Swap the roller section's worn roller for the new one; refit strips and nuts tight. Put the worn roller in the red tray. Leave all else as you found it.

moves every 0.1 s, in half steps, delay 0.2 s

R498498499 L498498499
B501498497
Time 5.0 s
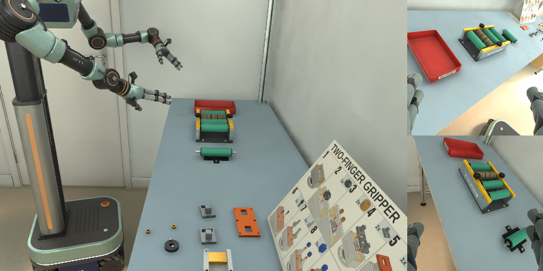C524 R455604551556556561583459461126t500425646i512574647m488574647e376521474 L459594699550557435439469427126t500575645i512426647m488426647e356563705

B504493488
B508486476
B511478464
B514472454
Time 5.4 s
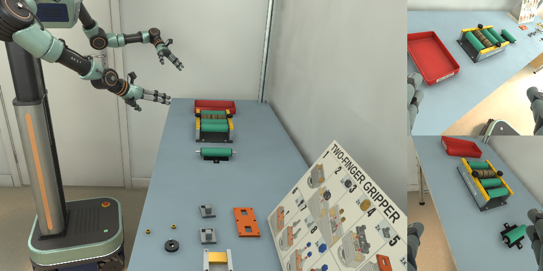C524 R455603547558556559581458459126t500425646i512574647m488574647e375521472 L462594695549557433438469428126t500575645i512426647m488426647e359563704

B517466444
B519461436
B520457430
B521455426
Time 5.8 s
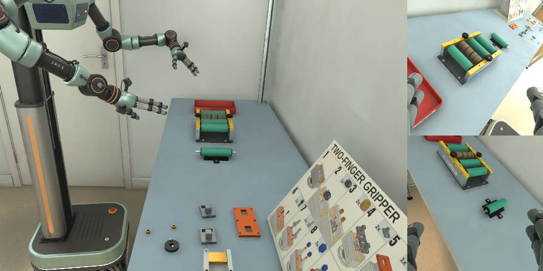C524 R456604519566556550575459448126t500425646i512574647m488574647e366521459 L485595664538557427428469438126t500575645i512426647m488426647e381563690

B522453422
B522452421
R497498497 B521455425
B521455426
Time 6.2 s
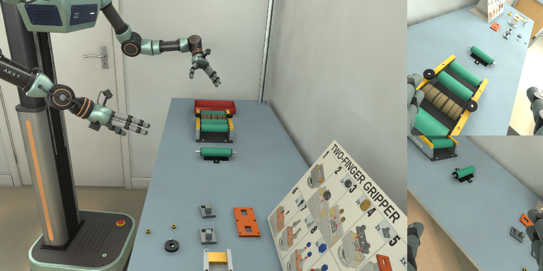C524 R448604478576556534561459432126t500425646i512574647m488574647e347521440 L509594612521557420416469456126t500575645i512426647m488426647e413563662

B519459433
B517464440
B515469448
L498498508 B513475458
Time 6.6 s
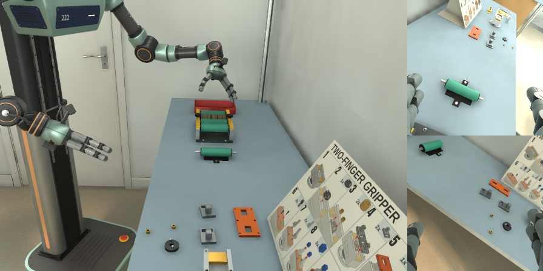C524 R432604441581556517545459421126t500425646i512574647m488574647e324521426 L520594559503557418408469475126t500575645i512426647m488426647e438563628

B510481469
B506489480
hold
hold
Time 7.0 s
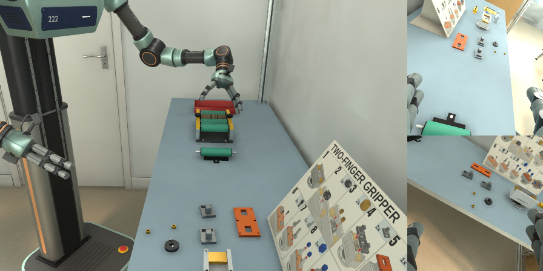C524 R419604422583556508535459416126t500425646i512574647m488574647e310521420 L521594530493557418406469486126t500575645i512426647m488426647e449563605

hold
hold
hold
hold
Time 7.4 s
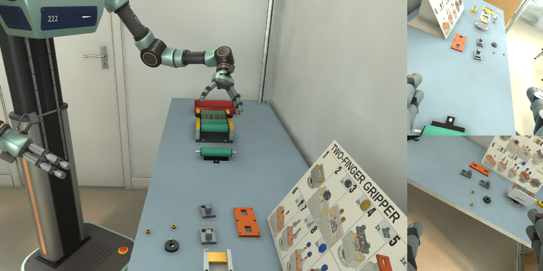C524 R419603423583556507535459416126t500425646i512574647m488574647e308522420 L521594530493557418406469487126t500575645i512426647m488426647e450563603

hold
hold
hold
hold
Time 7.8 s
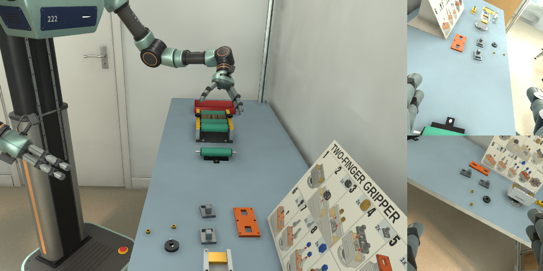C524 R419604422583556507535459416126t500425646i512574647m488574647e308521419 L521594529493557418406469487126t500575645i512426647m488426647e450563603

hold
hold
hold
hold
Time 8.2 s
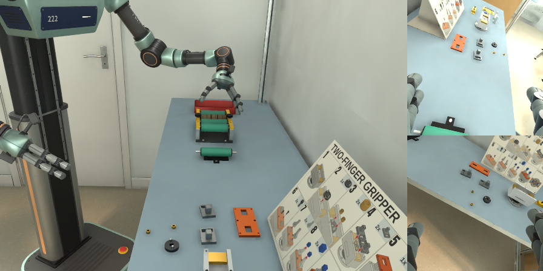C524 R419604422583556507535459416126t500425646i512574647m488574647e308521419 L521594529493557418406469487126t500575645i512426647m488426647e450563603

hold
L498500508501502496500t500492500i500509500m500509500
L497502512502504492500t500488500i500512500m500512500
L493504519505508487500t500489500i500511500m500511500
L491506527509512482500t500491500i500511500m500511500
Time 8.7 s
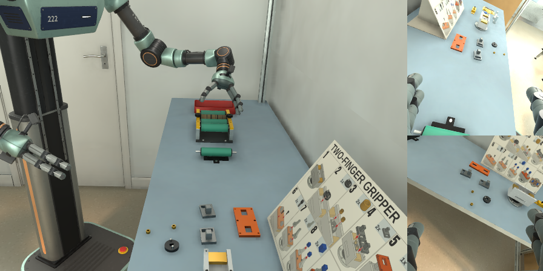C524 R419604422583556507535459416126t500425646i512574647m488574647e308521419 L521594529493557418405470487126t500573646i512428647m488428647e450563603

L490508537511516474500t500493500i500511500m500511500
L488512544514520469500t500494500i500511500m500511500
L486514554518528463500t500494500i500511500m500511500
L484516560521532460500t500494500i500511497m500511497
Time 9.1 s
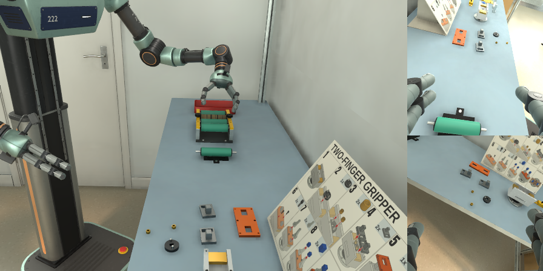C524 R419604422583556507535459416126t500425646i512574647m488574647e308521419 L520596535495563422401484494099t500560646i512444647m488444647e448562607

L483518564523536460500t500493500i500511493m500511493
L483520564522538462500t500492500i500512487m500512487
L483520566524540465500t500491497i500512486m500512486
L483520566526542465500t500491494i500511491m500511491
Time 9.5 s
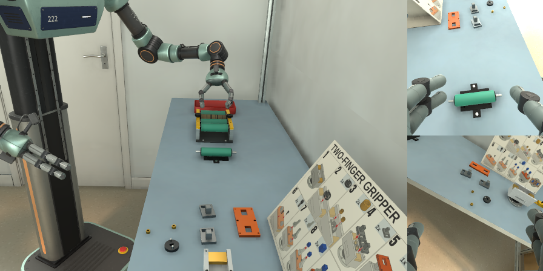C524 R419604422583556507535459416126t500425646i512574647m488574647e308521419 L517600548498575434402512517077t500552646i512458644m488458644e445561617

L483520566525542469500t500491491i500503496m500503496
L483520566524544471500t500490487i500503499m500503499
L482520568526546474500t500489489i500503500m500503500
L482520570526546478500t500491493i500503500m500503500
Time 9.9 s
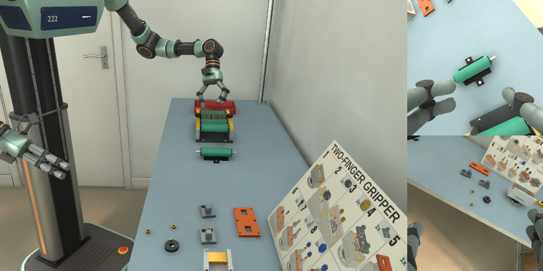C524 R419604422583556507535459416126t500425646i512574647m488574647e308521419 L513605562501586449418530549052t500541641i512471631m488471631e441557626

L480520569526546480500t500495500i500502499m500502499
L480522567525546482500t500496502i500508497m500508497
L481522565524548486500t500501500i500501500m500501500
L482520568525548490500t500497497
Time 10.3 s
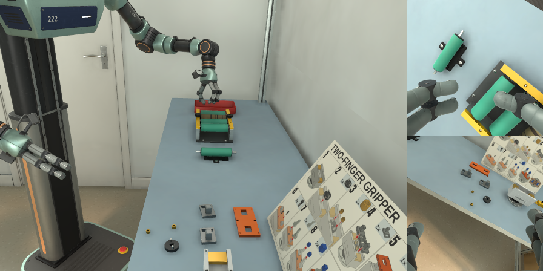C524 R419604422583556507535459416126t500425646i512574647m488574647e308521419 L510610577502594466447529579038t500529630i512474631m488474631e438552634

L482520568525546492500t500499498i500497501m500497501
L480520567522546493500
L482518559520540495500i500499500m500499500
L484518552517536498500
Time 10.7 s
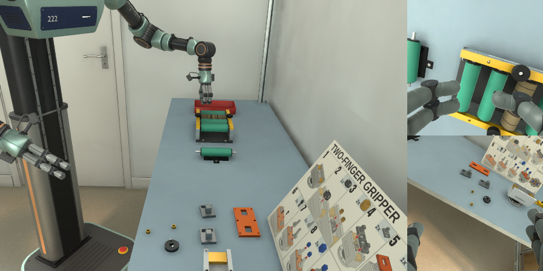C524 R419604422583556507535459416126t500425646i512574647m488574647e308521419 L506615592501599484481516597035t500527629i512475630m488475630e436548639

L489518543515528500500
L489522532512518501500
L492530521508508500500
L495534513504500499500
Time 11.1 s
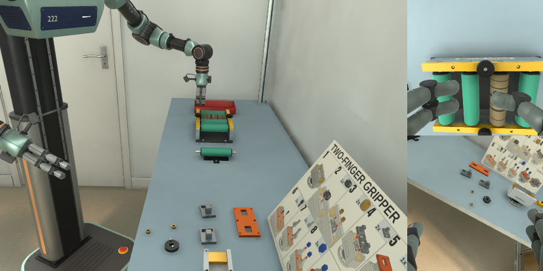C524 R419603423583556507535459416126t500425646i512574647m488574647e308521419 L503620604500600496508504600035t500527629i512474630m488474630e434546643

L497526505502496501500
L499514502500496500500
hold
L498502501
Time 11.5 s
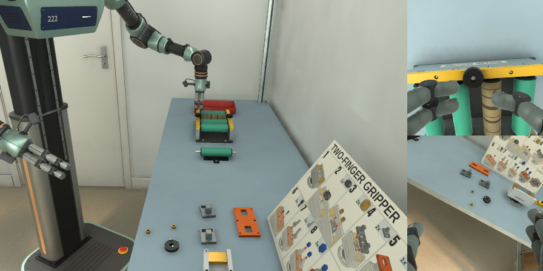C524 R419603422583556507535459416126t500425646i512574647m488574647e308521419 L502626607500600500510500599035t500527629i512474630m488474630e432550640

hold
hold
hold
hold
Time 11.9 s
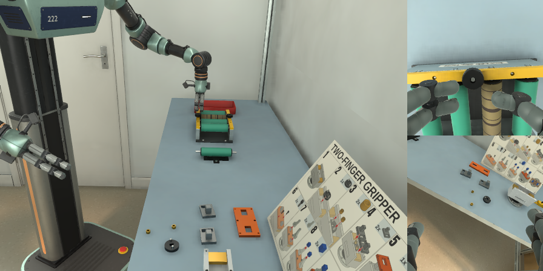C524 R419603422583556507535459416126t500425646i512574647m488574647e308521419 L502628607500600500509500600035t500527629i512474630m488474630e432550639

L498496501
hold
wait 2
L494506498
L489514495
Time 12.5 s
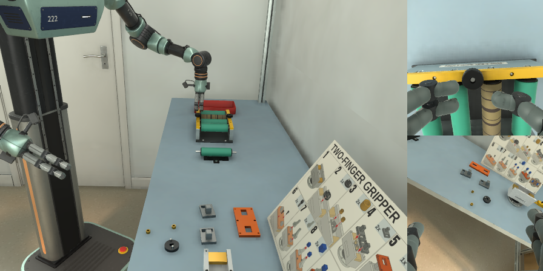C524 R419603422583556507535459416126t500425646i512574647m488574647e308521419 L502627607500600500509500600035t500527629i512474630m488474630e432550640

L489526495500498500500
L490534497500494500500
L494530498500494500500
L498520499501494498500
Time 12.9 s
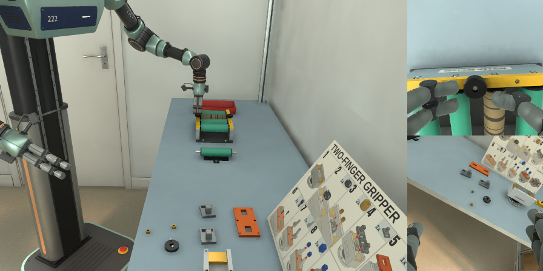C524 R419603422583556507535459416126t500425646i512574647m488574647e308521419 L500632606500600500508500600035t500527629i512474630m488474630e430552638

hold
hold
hold
L499500502500498500500t500494500i500505500m500505500
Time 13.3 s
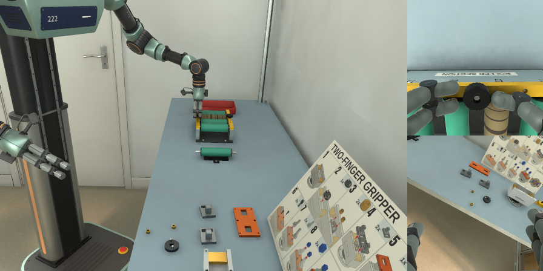C524 R419604422583556507535459416126t500425646i512574647m488574647e308521419 L500636606500600500505500600035t500527629i512474630m488474630e429555635

L499500504500496500500
L498498501500496500500i500505500m500505500
L498498501500494500500t500502500i500505500m500505500
L498498501500494500500i500505500m500505500
L498498501500494500500i500505500m500505500
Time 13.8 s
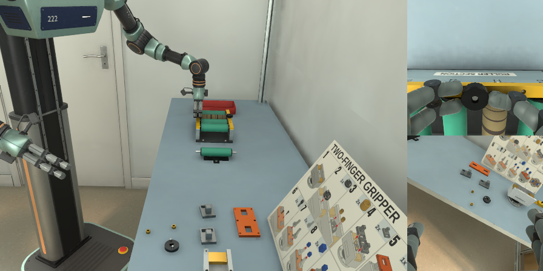C524 R419603422583556507535459416126t500425646i512574647m488574647e308521419 L500636606500600500503500600027t500523630i512479630m488479630e429555635

L498498501500496500500t500498499i500501499m500501499
L499500502500488500500t500492496i500505497m500505497
L499500504500452500500t500487494i500508495m500509495
L499498502500414500500t500487494i500510495m500510495
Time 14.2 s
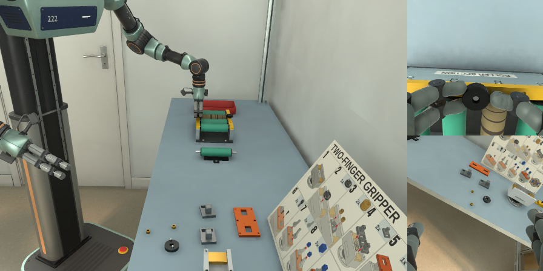C524 R419604422583556507535459416126t500425646i512574647m488574647e308521419 L500636606500600500498500600025t500525629i512482631m488482631e429555635

L499496502500396500500t500487495i500512495m500512495
L499496502498394499500
L499496502500392500500m500512495
L499496502500394500500t500487494i500512494
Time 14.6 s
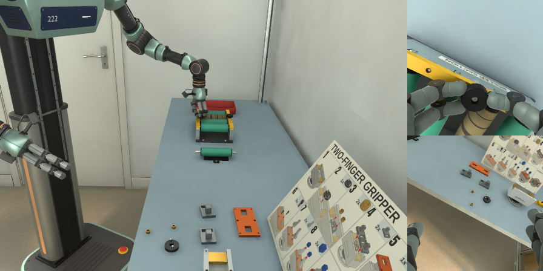C524 R419603422583556507535459416126t500425646i512574647m488574647e308521419 L500636606500600500448500585020t500521628i512483630m488483630e429555635

L499498502500392500500
L499498502500394500500
L498498501500392500500
L498498501501394498500
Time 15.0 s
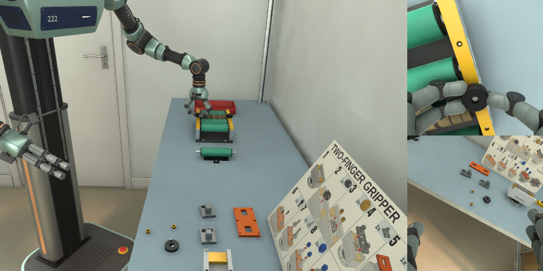C524 R419604422583556507535459416126t500425646i512574647m488574647e308521419 L500636606500600500402500522020t500521629i512483630m488484630e429555635

L498498501500396500500
L498498501500394500500
L498498501500394500500
L498498501500392500500
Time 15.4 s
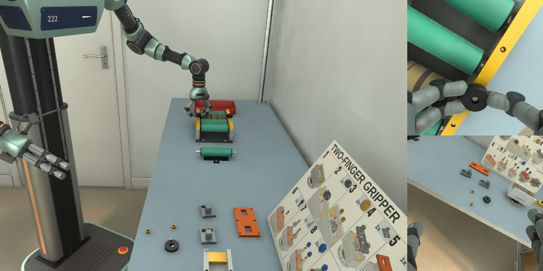C524 R419604422583556507535459416126t500425646i512574647m488574647e308521419 L500636606500600500417500444020t500521629i512483630m488484630e429555635

L498498501498394499500
L498498501501394498500
L498498501500392500500
L498498501500394500500
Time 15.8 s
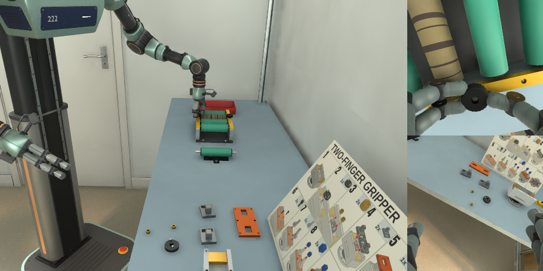C524 R419604422583556507535459416126t500425646i512574647m488574647e308521419 L500636606500600500482500402020t500521629i512483630m488484630e429555635

L498498501500394500500
L498498501500402500500
L498498501500438500500
hold
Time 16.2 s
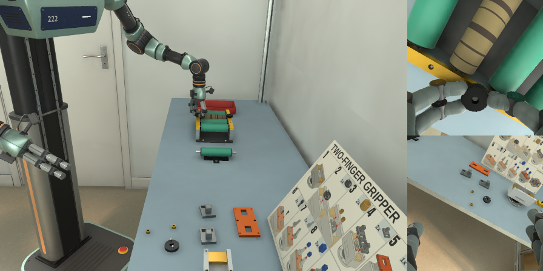C524 R419604422583556507535459416126t500425646i512574647m488574647e308521419 L500636606500600500559500419020t500521629i512484630m488484630e429555635

hold
hold
L498498501501502498500t500493497i500506497m500506497
L498498501501504498500t500499500i500501500m500501500
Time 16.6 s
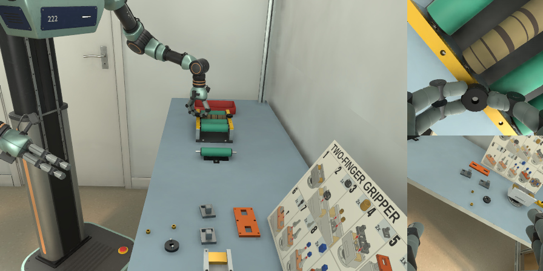C524 R419604422583556507535459416126t500425646i512574647m488574647e308521419 L500636606500600500578500438020t500521629i512484630m488484630e429555635

L498498501500506500500t500502500i500499500m500499500
L498498501500512500500t500502500i500497500m500497500
L500498500500550500500t500503500i500496500m500496500
L500498500500588500500t500504500i500494500m500493500
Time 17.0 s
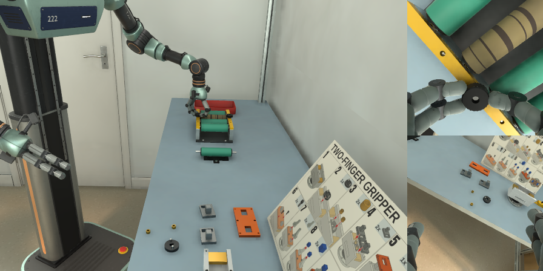C524 R419603422583556507535459416126t500425646i512574647m488574647e308521419 L500635606500600500576500435024t500523629i512482631m488482631e429555635

L498500499500606500500
L498500501500612500500t500501500m500497500
L498498501500610500500t500499500
L499498502500610500500
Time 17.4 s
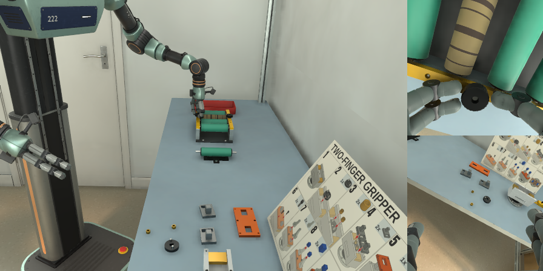C524 R419604422583556507535459416126t500425646i512574647m488574647e308521419 L500636606500600500521500402033t500527629i512477631m488476631e429555635

L499498502500608500500
L500498500500610500500
L498498499500610500500
L498498499500612500500
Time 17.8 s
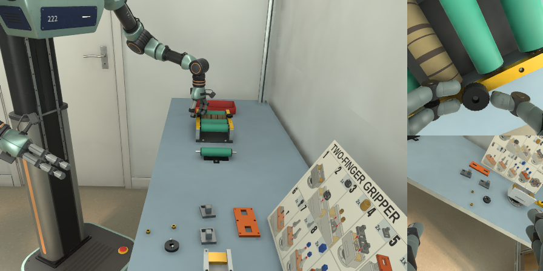C524 R419603422583556507535459416126t500425646i512574647m488574647e308521419 L500635606500600500443500418033t500526629i512476631m488476631e429555635

L498498501500610500500
L499498502500612500500
L499500502500612500500
L499500502500610500500
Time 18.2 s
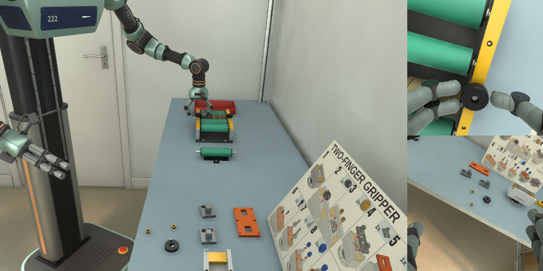C524 R419604422583556507535459416126t500425646i512574647m488574647e308521419 L500635606500600500401500487033t500526629i512476631m488476631e429555635

L498498499500610500500
L498498499500610500500
L498498501500610500500
L498498501500610500500
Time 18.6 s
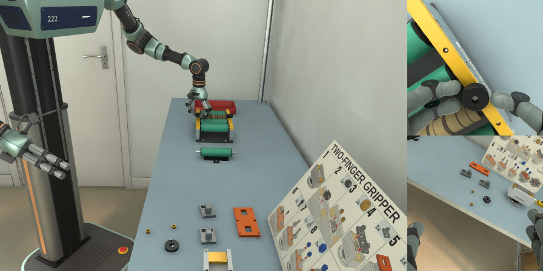C524 R419603422583556507535459416126t500425646i512574647m488574647e308521419 L500635606500600500424500565033t500526629i512476631m488476631e429555635

L499498502500610500500
L500500500500610500500
L500498500500610500500
L498498501500608500500
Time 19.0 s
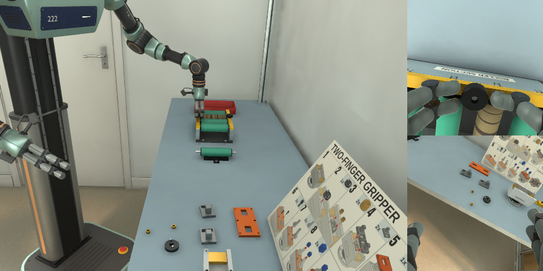C524 R419603422583556507535459416126t500425646i512574647m488574647e308521419 L500635606500600500497500600033t500526629i512476631m488476631e429555635

L498498501500612500500
L498500501500610500500
L498500499500610500500
L500498500501612498500
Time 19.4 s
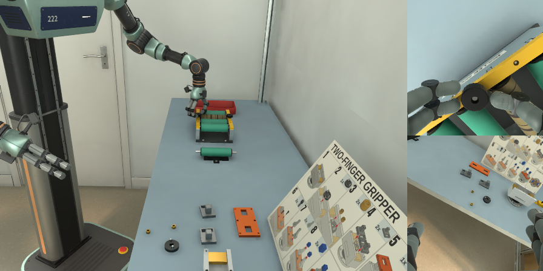C524 R419603422583556507535459416126t500425646i512574647m488574647e308521419 L500635606500600500572500570033t500526629i512476631m488476631e429555635

L499498502501610498500
L498498501500602500500
L498498501500564500500
hold
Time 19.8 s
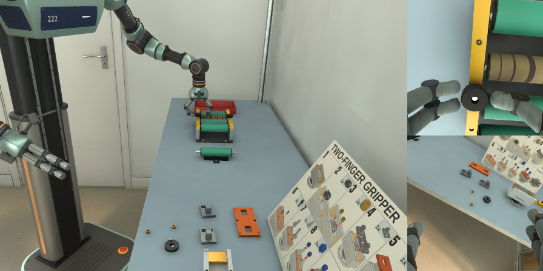C524 R419604422583556507535459416126t500425646i512574647m488574647e308521419 L500635606500600500600500495033t500526629i512476631m488476631e429555635

hold
hold
L500500500500498500500t500495500i500505500m500505500
L500500500500496500500
L498498499500494500500t500495500i500505500m500505500
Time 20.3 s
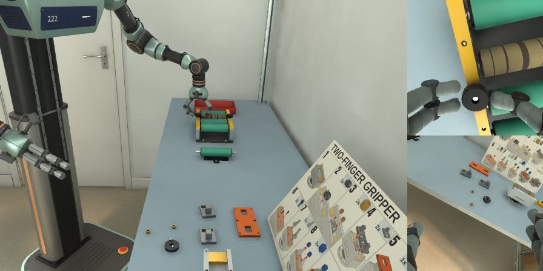C524 R419603422583556507535459416126t500425646i512574647m488574647e308521419 L500635606500600500597500476033t500526629i512476631m488476631e429555635

L498498501500494500500t500502500i500505500m500505500
L498500501500494500500i500501500m500505500
L498500501500488500500t500500499i500501499m500501499
L500498500500452500500t500495498i500503498m500503498
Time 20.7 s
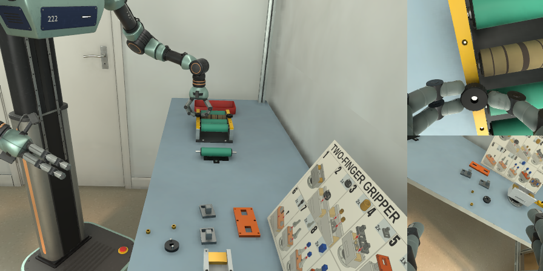C524 R419604422583556507535459416126t500425646i512574647m488574647e308521419 L500636606500600500598500480024t500522630i512481631m488481631e429555635

L500498500500412500500t500494498i500504498
L500498500500394500500t500496499i500503499
L498498501500390500500m500504498
L498498501500390500500t500496498i500504498
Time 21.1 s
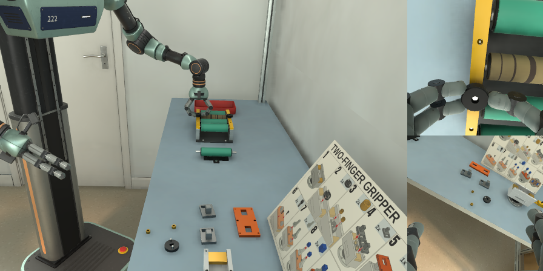C524 R419603422583556507535459416126t500425646i512574647m488574647e308521419 L500636606500600500599500515022t500522629i512482630m488482630e429555635

L498498501500390500500t500495498m500505498
L500498500500390500500t500494497i500505497
L500498500500390500500i500505498
L498498501498388499500t500493497i500507497m500507497
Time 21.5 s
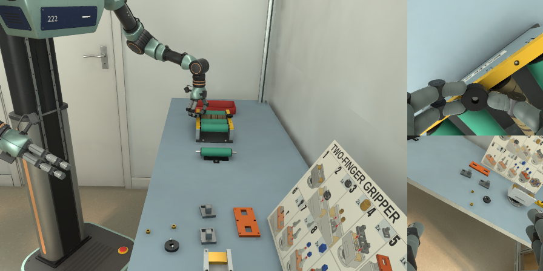C524 R419604422583556507535459416126t500425646i512574647m488574647e308521419 L500636606500600500556500583022t500521629i512483630m488483630e429555635

L498498501499388498500m500507498
L498498501500388500500
L498498499500390500500
L500498500500390500500
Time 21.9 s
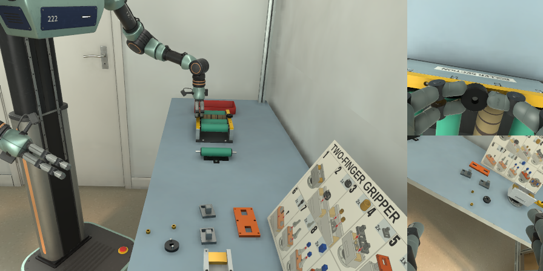C524 R419603422583556507535459416126t500425646i512574647m488574647e308521419 L500636606500600500476500597021t500521629i512483630m488483630e429555635

L498498501500392500500
L498498501500390500500
L498498499500390500500
L498498499500390500500
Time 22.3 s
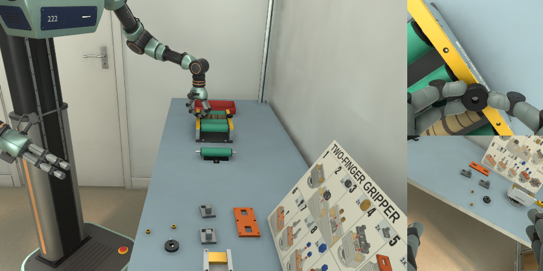C524 R419603422583556507535459416126t500425646i512574647m488574647e308521419 L500635606500600500412500548021t500521629i512483630m488483631e429555635

L498498501498390499500
L498498501498390499500
L498498499500388500500
L500498500500392500500
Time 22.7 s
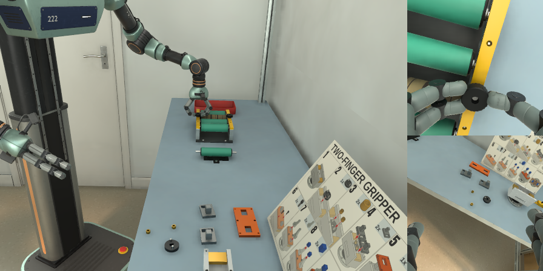C524 R419603422583556507535459416126t500425646i512574647m488574647e308521419 L500635606500600500405500469021t500521629i512483630m488483631e429555635

L500498500500390500500
L498498499500388500500
L498498499500388500500
L500498500500388500500
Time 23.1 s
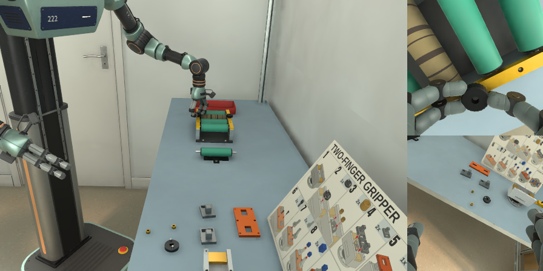C524 R419603422583556507535459416126t500425646i512574647m488574647e308521419 L500635606500600500459500409021t500521629i512483630m488483631e429555635

L500498500500390500500
L498498499500390500500
L499498502500398500500
L499498502500436500500
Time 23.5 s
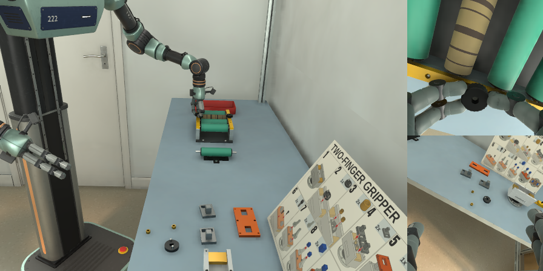C524 R419603423583556507535459416126t500425646i512574647m488574647e308521419 L500635606500600500540500408021t500521629i512483630m488483631e429555635

L500498500501476498500
hold
L500498500500500500500
hold
